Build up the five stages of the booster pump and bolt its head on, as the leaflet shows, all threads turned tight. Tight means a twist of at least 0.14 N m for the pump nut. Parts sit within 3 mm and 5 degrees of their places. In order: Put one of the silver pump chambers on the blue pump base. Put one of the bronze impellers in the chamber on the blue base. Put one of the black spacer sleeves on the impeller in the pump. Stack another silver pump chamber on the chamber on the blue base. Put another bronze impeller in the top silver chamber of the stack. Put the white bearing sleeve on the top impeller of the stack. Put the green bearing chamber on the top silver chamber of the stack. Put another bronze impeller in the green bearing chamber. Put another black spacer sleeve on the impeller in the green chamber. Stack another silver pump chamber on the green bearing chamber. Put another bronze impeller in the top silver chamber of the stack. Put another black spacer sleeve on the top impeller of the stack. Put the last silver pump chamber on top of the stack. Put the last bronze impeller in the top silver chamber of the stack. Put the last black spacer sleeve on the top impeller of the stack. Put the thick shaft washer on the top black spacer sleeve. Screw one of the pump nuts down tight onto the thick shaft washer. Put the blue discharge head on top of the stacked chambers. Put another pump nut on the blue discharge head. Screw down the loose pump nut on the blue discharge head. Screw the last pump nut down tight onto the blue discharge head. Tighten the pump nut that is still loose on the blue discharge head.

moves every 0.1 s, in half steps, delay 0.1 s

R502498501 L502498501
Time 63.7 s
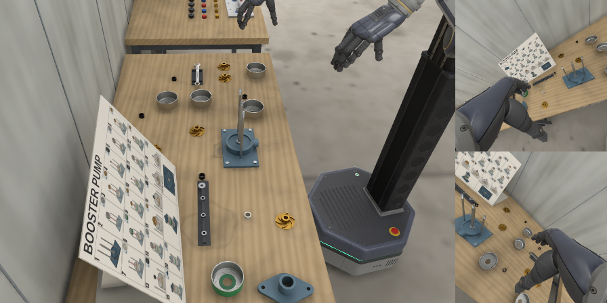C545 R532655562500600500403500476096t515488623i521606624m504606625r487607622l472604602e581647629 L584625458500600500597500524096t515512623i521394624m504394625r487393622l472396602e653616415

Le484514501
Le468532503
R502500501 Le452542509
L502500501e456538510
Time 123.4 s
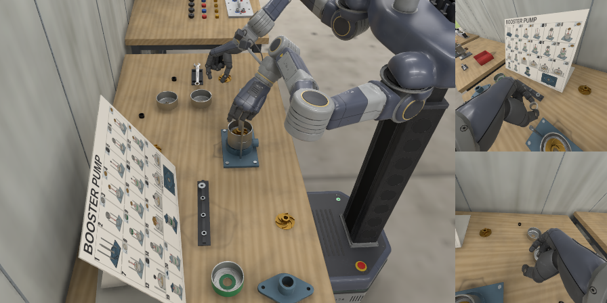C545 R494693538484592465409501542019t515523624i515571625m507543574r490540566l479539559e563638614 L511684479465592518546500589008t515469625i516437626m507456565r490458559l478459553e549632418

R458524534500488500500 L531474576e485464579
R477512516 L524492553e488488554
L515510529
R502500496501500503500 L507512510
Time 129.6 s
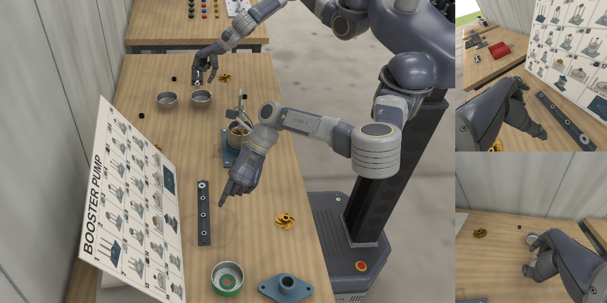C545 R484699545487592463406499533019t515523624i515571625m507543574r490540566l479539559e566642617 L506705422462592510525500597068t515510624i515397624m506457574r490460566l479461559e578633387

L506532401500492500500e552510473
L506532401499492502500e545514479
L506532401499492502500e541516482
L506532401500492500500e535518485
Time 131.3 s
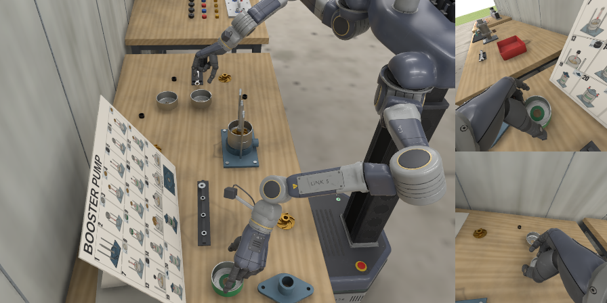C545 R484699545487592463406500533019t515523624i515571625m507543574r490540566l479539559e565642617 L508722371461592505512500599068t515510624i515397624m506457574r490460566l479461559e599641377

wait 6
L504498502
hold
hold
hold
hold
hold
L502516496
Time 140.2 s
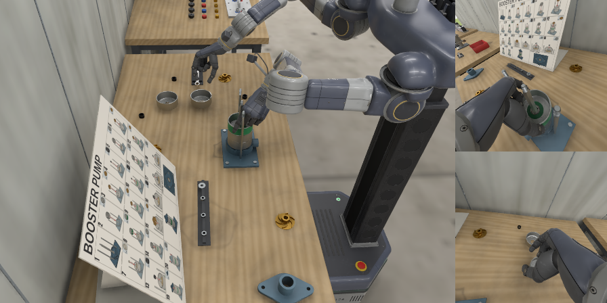C545 R484700545487592463406500533019t515523624i515571625m507543574r490540566l479539559e566642617 L518708496465592517545500589055t514500624i515407625m506455562r490457556l478459551e541638441

R469520453 L501492498t501503500i500498500
R454530433 L501466498t500504500i500497500e503478493
R446536422 L502438496t500505500i500495500m500501503r500501502l500501501e508462493
R445536419500500500500 L503416497t500503500m500501506r500503503l501502505e511452485
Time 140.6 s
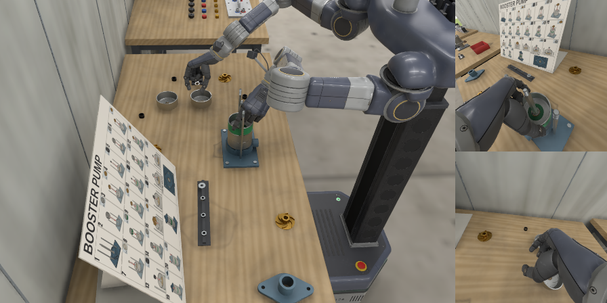C545 R476705534487592463406500533019t515523624i515571625m507543574r490540566l479539559e556646610 L518703497465592517545500589061t515505624i515403625m506455562r490457556l478459551e541636440

R446536418 L503404497r500502506l500501504e515450483
R445536419 L500404487500502500500m500500506r500501504l501502504e520450472
R445538419 L495416469500504500500m500500506r500500503l500501504e524456454
R443538419 L485450436500506500500t500499500r500500502l501501504e531470424
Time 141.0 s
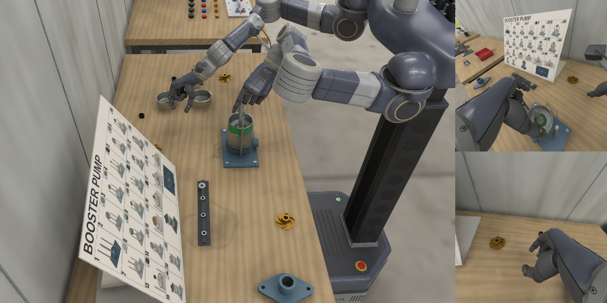C545 R463714517488592463406501533019t515523624i515571625m507543574r490540566l479539559e543652592 L517683495465592518546500589064t515507624i515400625m506456570r490460561l478461555e545625436

R443536419 L478484408500510500500m500501503r500500502l500499503e541486402
R445536419 L477498397502510501500r500500502l501500502e546514387
R447534423 L480500396502512501500t500494500i501506500m500500501r500500503l500500501e552540383
R457526440 L488508397500512500500t500486500i501514500e560550389
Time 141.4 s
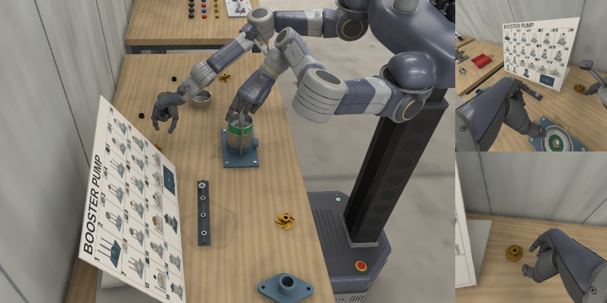C545 R452722501488592463406501533019t515523624i515571625m507543574r490540566l479539559e535658569 L513679478466592520551500586063t515506624i515400625m506457574r490460564l479461559e553622416

R470516460 L496514399500512500500i500513500e574548397
R485508480 L512526407500512500500t500487500i500513500e582558403
L529540414499512502500t500486500i500513500e592554415
L542552424499512502500t500486500i500513500e599542429
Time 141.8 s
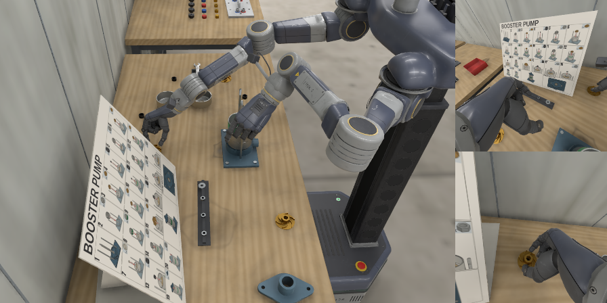C545 R445727491488592463406500533019t515523624i515571625m507543574r490540566l479539559e535662553 L513684453469592524560499580039t515490624i515417625m506456574r490460566l478461559e569633392

L554560437500512500500t500493500i500507500e605534440
L562562447500512500500t500496500i500504500m500500499r500500499
L565566451498510499500t500501500i500502500m500501500r499500500
L566566453500510500500t500498500i500503500e616530474
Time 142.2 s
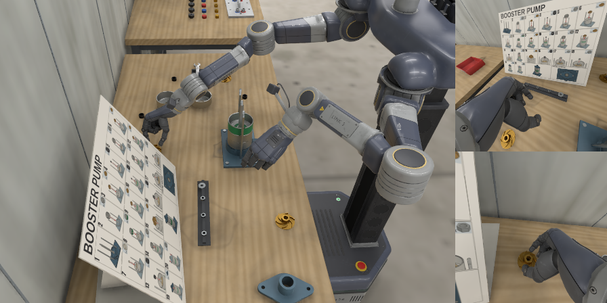C545 R445726491487592463406500533019t515523624i515571625m507543574r490540566l479539559e535662553 L525698440471592527567500574024t515480624i515426625m506456574r490460566l478461559e593642379

L567566456500510500500e619522485
L567566456500510500500t501489498i501510498m500500498r500500498l501499498e623518495
Re500504496 L565566455500510500500t500498500i500502500m500499500r501500500l501500500e626514510
L565562455500510500500t500491498i501509498m500499499r501500499l500500499e620504518
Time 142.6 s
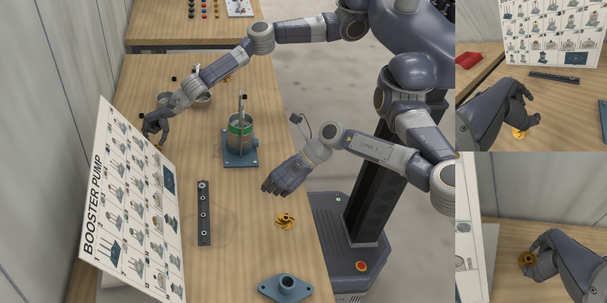C545 R445726491487592463406500533019t515523624i515571625m507543574r490540566l479539559e535662553 L539713429473592529573499568015t516475624i516433624m506457573r490460565l479461559e620648375

L561560458500510500500t499504501i499496501m500500501r500500501l500500501e597490525
L551548466498508499500t499503501m500500501e560476519
L537534477498506499500e531474510
L518518489r500500501e509486504
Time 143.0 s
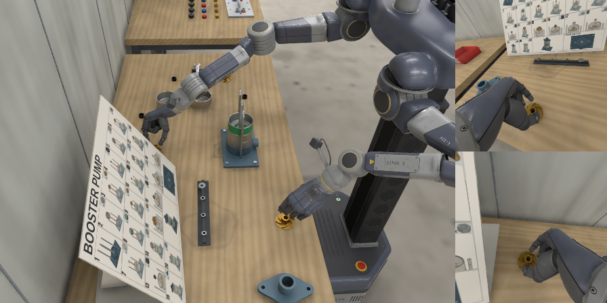C545 R445726491487592463406500533019t515523624i515571625m507543574r490540566l479539559e535662553 L551725421476592531578500563017t515476624i515431625m506457574r490460565l479461559e641646380

Le498494499
L502498501500500500500
hold
hold
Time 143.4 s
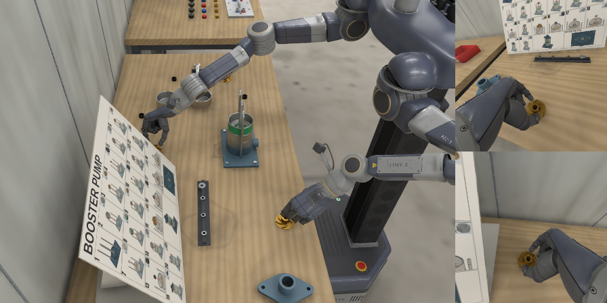C545 R445726491487592463406500533019t515523624i515571625m507543574r490540566l479539559e535663553 L552726420476592531578500562019t515477625i515430625m506456574r490460566l479461559e643644381

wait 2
R503498503
R502496505 L502498505
hold
R503498503
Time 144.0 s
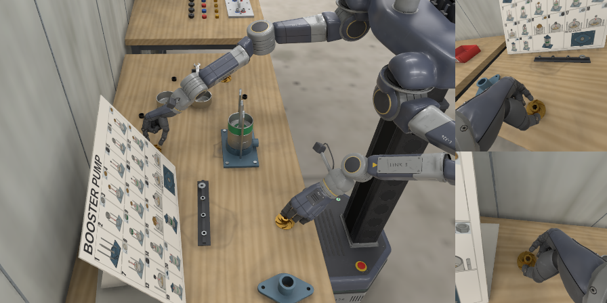C545 R445726491487592463406500533019t515523624i515571625m507543574r490540566l479539559e535662553 L552726420476592531578500562019t515477625i515430625m506456574r490460566l479461559e643644381

L501500503
hold
hold
L502498501
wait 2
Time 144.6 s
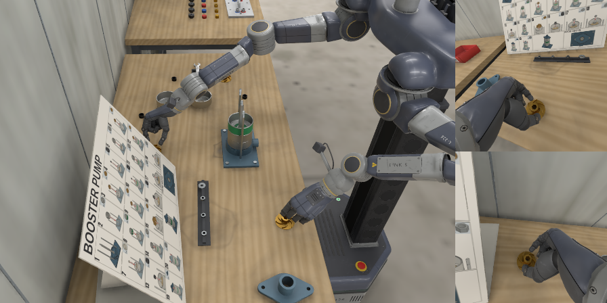C545 R445726491487592463406500533019t515523624i515571625m507543574r490540566l479539559e535662553 L552726420476592531578500562019t515477625i515430625m506456574r490460566l479461559e643644381

R493516506
R486532507500502500500t500503500i500497500
R490536507i500496500
R498528504t500504500
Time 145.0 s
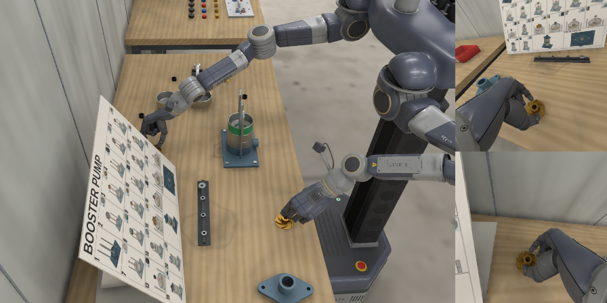C545 R443731492487592463406500534017t515524624i515570625m507543574r490540566l479539559e535665550 L552726420476592531578500562019t515477625i515430625m506456574r490460566l479461559e643644381

R503516503i500496500
Rt500503500i500496500
Ri500496500
Rt500503500i500496500
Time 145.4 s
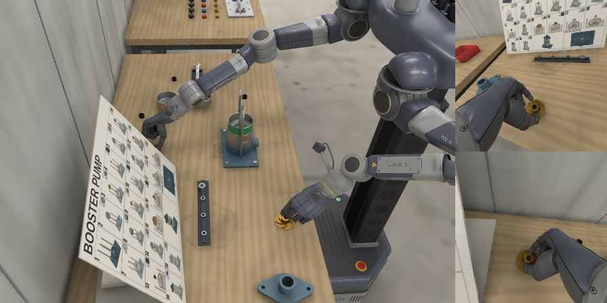C545 R442734492487592463406500534012t515528624i515565625m507543574r490540566l479539559e536667548 L552726420476592531578500562019t515477625i515430625m506456574r490460566l479461559e643644381

Rt500503500i500501500
Rt500499500i500499500
Rt501503499i501495498m500500499
Rt501507498i502490497m500500497r500500497l500500498
Rt501511498i502489497
Rm500500497r500500497l501500497
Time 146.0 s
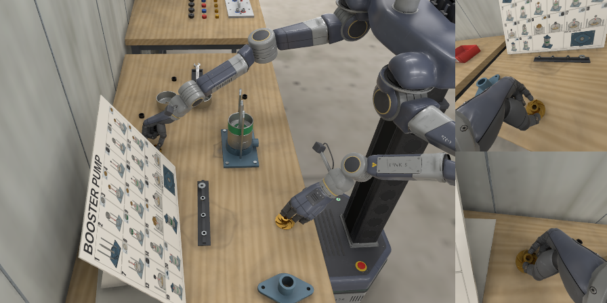C545 R442734492487592463406500534009t515529624i516563625m507543573r490540564l479539558e536667548 L552726420476592531578500562019t515477625i515430625m506456574r490460566l479461559e643644381

Rm500500497r500500497
Rm500500497l501501498
Rt500509497i501490497m500500497r500500497l500500498
Rm500500497l500500498
Rm500500497r500501497l500500498
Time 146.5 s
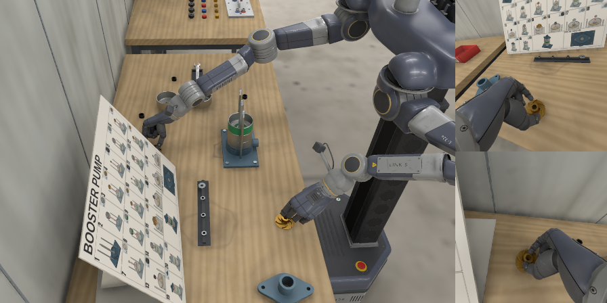C545 R442734492487592463406500534009t515530624i516563625m507544568r490540560l479540555e536667548 L552726420476592531578500562019t515477625i515430625m506456574r490460566l479461559e643644381

R504494502
R505470503m500500497r500501497l500501498
R512442503
R534424503500508500500e488452550
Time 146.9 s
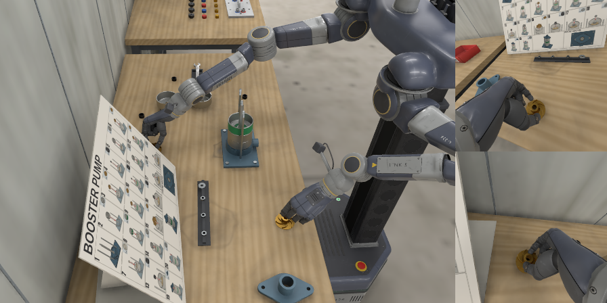C545 R443730492487592463406500534009t515530624i516563625m507544565r490541557l478540552e536666549 L552726420476592531578500562019t515477625i515430625m506456574r490460566l479461559e643644381

R559420505500516500500m500501498r500501499l500501499e490442559
R574424508500518500500e495444555
R578428507500518500500e501450547
R579430506500520500500e502454534
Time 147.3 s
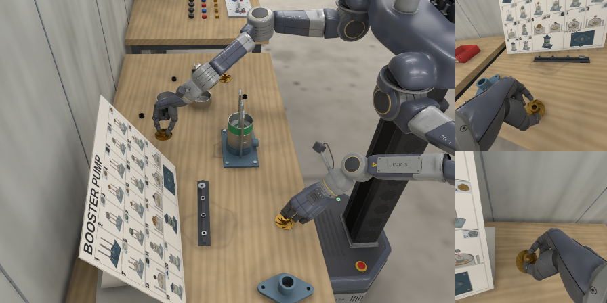C545 R455713493482592465410499544009t515530624i515563625m507545563r490542556l478542551e534655562 L552726421476592531578500562019t515477625i515430625m506456574r490460566l479461559e643644381

R579430506499520497500e504456524
R582430505499518497500e503456517
R582430505501518498500e504456511
R584434504501520498500e503460499
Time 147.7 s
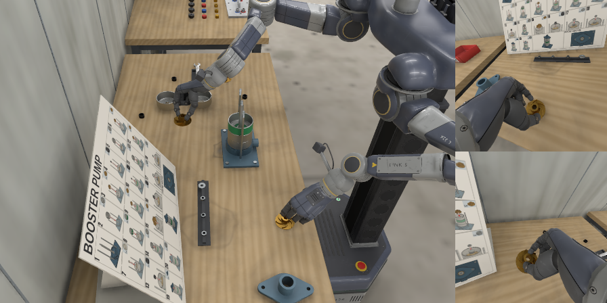C545 R472698494477592468418499557009t515530624i515563625m507545563r490542556l478542551e534644568 L552726420476592531578500562019t515477625i515430625m506456574r490460566l479461559e643644381

R588440505499520497500e503462497
R591446504498520499500e503470497
R594450506500520500500e502472490
R597454505501520498500e501474483
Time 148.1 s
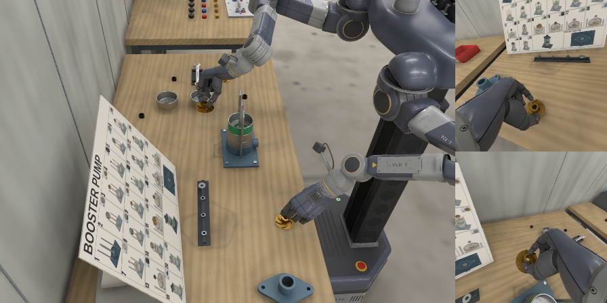C545 R491686496472592471427500569009t515530624i515563625m507545563r490542556l478542551e535636569 L552726420476592531578500562019t515477625i515430625m506456574r490460566l479461559e643644381

R597460505501520498500e502472477
R595466504501518498500e506456477
R586470504499516497500t502510497r499501499e508456473
R563490503499514497500e506470472
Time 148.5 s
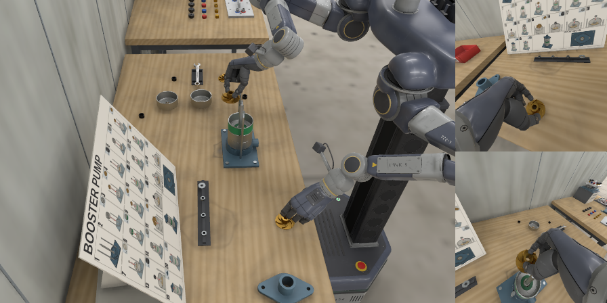C545 R511678497469592476438499578009t515530624i515563625m507545563r490542556l478542551e536628565 L552726420476592531578500562019t515477625i515430625m506456574r490460566l479461559e643644381

R537510502501512498500e505478476
R517512501e504484486
Re502494496
R504498502
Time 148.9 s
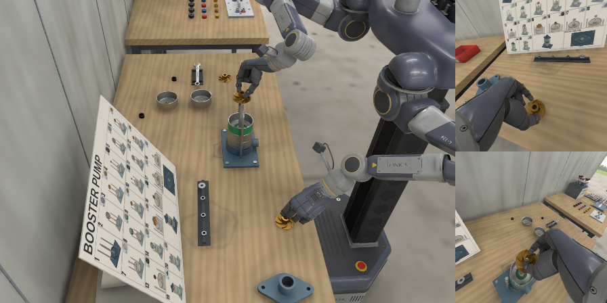C545 R518679497468592478443499582009t516530624i515563625m507545563r489543556l478542551e537623560 L552726420476592531578500562019t515477625i515430625m506456574r490460566l479461559e643644381

hold
hold
hold
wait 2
R503506503500496500500
